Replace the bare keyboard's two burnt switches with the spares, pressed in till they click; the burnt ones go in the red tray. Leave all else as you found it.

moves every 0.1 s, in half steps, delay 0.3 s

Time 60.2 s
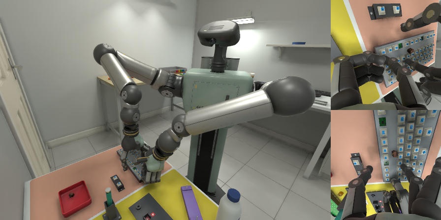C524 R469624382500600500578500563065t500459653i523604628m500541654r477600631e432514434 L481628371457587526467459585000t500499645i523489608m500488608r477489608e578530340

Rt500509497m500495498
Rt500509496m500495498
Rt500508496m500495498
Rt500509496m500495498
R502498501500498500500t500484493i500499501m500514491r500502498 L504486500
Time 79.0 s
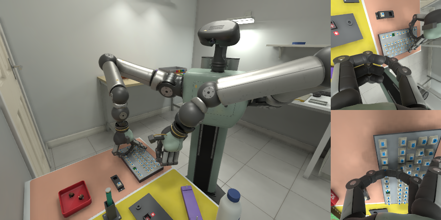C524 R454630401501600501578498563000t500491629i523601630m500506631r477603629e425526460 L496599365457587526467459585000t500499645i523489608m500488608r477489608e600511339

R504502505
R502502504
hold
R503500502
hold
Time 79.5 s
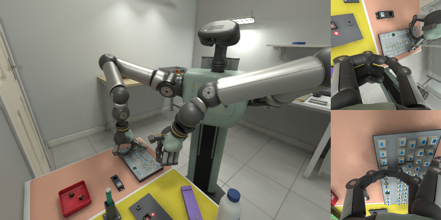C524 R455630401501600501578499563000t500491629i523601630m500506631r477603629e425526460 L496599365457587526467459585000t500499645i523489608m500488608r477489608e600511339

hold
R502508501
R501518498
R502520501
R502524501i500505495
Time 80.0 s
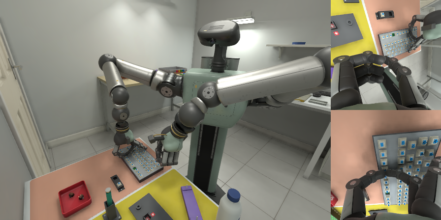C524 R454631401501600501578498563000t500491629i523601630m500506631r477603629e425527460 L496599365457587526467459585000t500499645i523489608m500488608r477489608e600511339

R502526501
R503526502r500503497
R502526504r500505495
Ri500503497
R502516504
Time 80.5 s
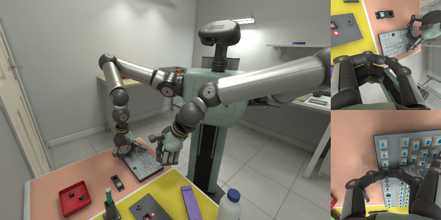C524 R454632400501600500577499563000t500491626i523603629m500508628r477604628e425527458 L497599365457587526467459585000t500499645i523489608m500488608r477489608e600511339

R502506504
R502498504
R502492504
R503490502i500501499r500496504
Rt500513491
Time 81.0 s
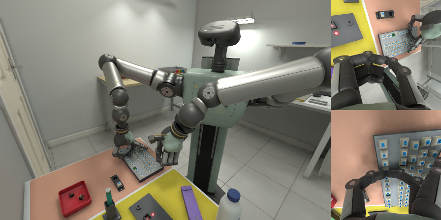C524 R454632400501600501577498563000t500491627i523604628m500508629r477608623e425527458 L496599365457587526467459585000t500499645i523489608m500488608r477489608e600512339

R502492501r500496504
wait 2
Rt500510493i500501499m500485489
Rt500503498m500494497
Rt500499500i500501500m500501500r500501499
hold
Rt500498500
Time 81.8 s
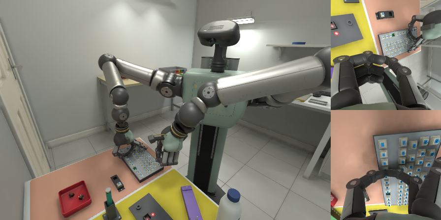C524 R454631401502600501578498563000t500491630i523604628m500506632r477604628e425526459 L496599365457587526467459585000t500499645i523489608m500488608r477489608e600511339

Rt500496500i500500501m500504500r500499501
Rt500493499m500507499
Rm500507499
Ri500498502r500499501
Rt500498500
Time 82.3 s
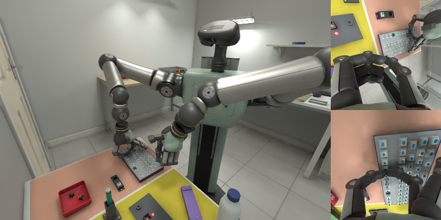C524 R454631401501600501578498563001t500489630i523604627m500508632r477604627e425526459 L496599365457587526467459585000t500499645i523489608m500488608r477489608e600511339

R502496501500498500500
R503488499
R503476495501500498500
R504464481502500497500
R505458464505500496500
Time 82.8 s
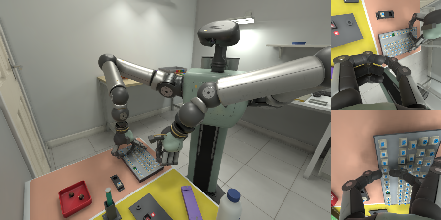C524 R454631401502600501577498564013t500484629i523602629m500515631r477603629e425526459 L496599365457587526467459585000t500499645i523489608m500488608r477489608e600511339

R507464441505500496500
R509474422504500493500
R509488410504498493500
R510502408504498493500
R510516411504498493500
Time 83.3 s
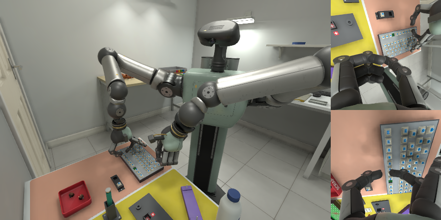C524 R455622393504600504577494563014t500483629i523602629m500515631r477603629e428517452 L496599365457587526467459585000t500499645i523489608m500488608r477489608e600511339

R509524417504500493500
R506530434503500495500
R505532452502500497500
R504528474501500498500
R502520489501500498500
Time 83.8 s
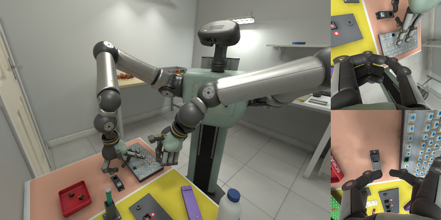C524 R457624369511599509576486564014t500483629i523602629m500515631r477603629e436512425 L496599365457587526467459585000t500499645i523489608m500488608r477489608e600511339

R501510498
R502504501
hold
hold
hold
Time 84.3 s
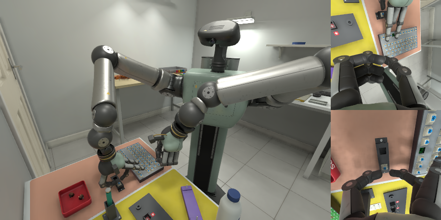C524 R457631361513598512575482563014t500483629i523602629m500515631r477603629e438516415 L496599365457587526467459585000t500499645i523489608m500488608r477489608e600511339

R501506503t500504500m500496500
R501512503t500506500m500495500
R501510503m500495500
R502504501t500504500m500495500
Rt500499500m500495500
R503500502m500497500
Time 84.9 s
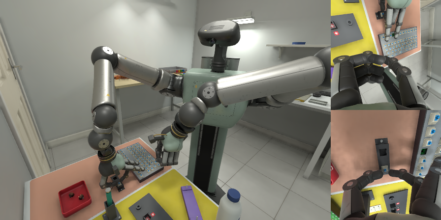C524 R457633362513598512575482563009t500486629i523602629m500512631r477603629e438517415 L496599365457587526467459585000t500499645i523489608m500488608r477489608e600511339

R503502502t500502498i500499501m500495497r500498502
Ri500498502m500496497r500497503
R502502501t500504498i500497502
Ri500497502m500496498r500497502
R503502502
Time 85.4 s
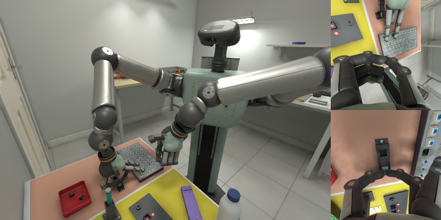C524 R457634362513598511575483563003t500487629i523602629m500508631r477603629e438517414 L496599365457587526467459585000t500499645i523489608m500488608r477489608e600511339

Ri500497502
R502498504r500497502
R502492504499500502500
R503484502
R503478502497500501500i500499501m500496498e497496510
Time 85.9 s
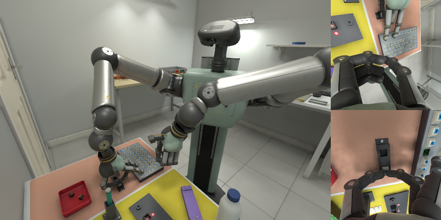C524 R457634361513599511575483563002t500488628i523598633m500508630r477598632e438517414 L496599365457587526467459585000t500499645i523489608m500488608r477489608e600511339

R506468506496500502500t500503499m500495498r500499501e495492516
R510462515497500505500i500498502m500495497r500498502
R521458531496500507500t500504498i500497502m500494496r500498502
R532460549494502506500t500505498i500497502m500493496r500497502
R540470565493502508500i500497502m500492495r500497502
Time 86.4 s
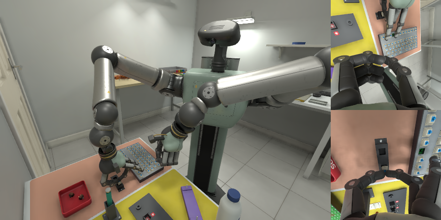C524 R457630362512599509576485564000t500489628i523596634m500506629r477596634e437516418 L496599365457587526467459585000t500499645i523489608m500488608r477489608e600511339

R544486572493500508500t500506497m500491495
R538506562495500509500i500498502m500490494r500498501
R529520545496502507500t500507496i500498502m500489493r500498502
R519524527
R509522512499500502500t500508495m500487492r500497502
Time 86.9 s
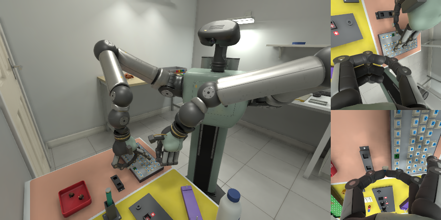C524 R465622376505600504577494564000t500490628i523592637m500506630r477592637e435511431 L496599365457587526467459585000t500499645i523489608m500488608r477489608e600511339

R504512505t500509495r500500499
R502502504t500509494m500486491r500501499
Rt500510494m500485490r500498501
Rt500510493m500484489r500496503
Rt500511493i500507495r500507495
